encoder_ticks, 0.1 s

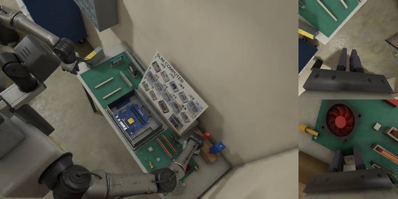R joints 48 41 -61 47 62 -82 -24, 538 -499 18, -21 -11 -97, -46 89 0, 29. L joints 119 52 -125 131 -84 70 6, 390 231 325, 0 0 -100, -91 -41 0, 12. Torso joints 467. Base. Camera 136 -412 1254, 38 23 -90, 65 -76 8
2599,2519,1354,2585,2754,1117,1773,29,3403,2642,624,3538,1095,2845,2120,12,467,0,0,2048

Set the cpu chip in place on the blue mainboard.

2614,2548,1334,2636,2775,1096,1796,25,3401,2641,624,3537,1094,2843,2122,12,468,0,0,2048
